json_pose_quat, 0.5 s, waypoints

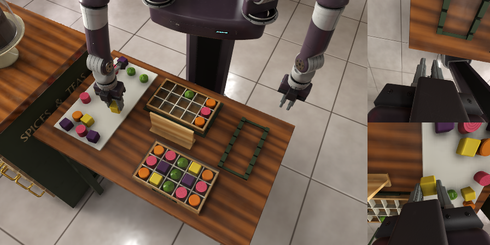R 432 -270 94, 0 0 -100, -4 -100 0, 36. L 291 353 113, 1 0 -100, -26 -97 0, 16. Base. Camera 952 122 939, -51 -12 -85, -24 97 0
{"right": {"position": [0.432, -0.270, 0.094], "rotation": [0.001, 1.000, -0.019, 0.002], "gripper": 0.036}, "left": {"position": [0.291, 0.353, 0.113], "rotation": [0.002, -0.992, 0.130, -0.003], "gripper": 0.016}, "base": [0.000, 0.000, 0.000]}

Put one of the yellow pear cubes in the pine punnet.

{"right": {"position": [0.370, -0.147, 0.101], "rotation": [0.001, 0.968, 0.253, -0.001], "gripper": 0.033}, "left": {"position": [0.291, 0.354, 0.113]}}
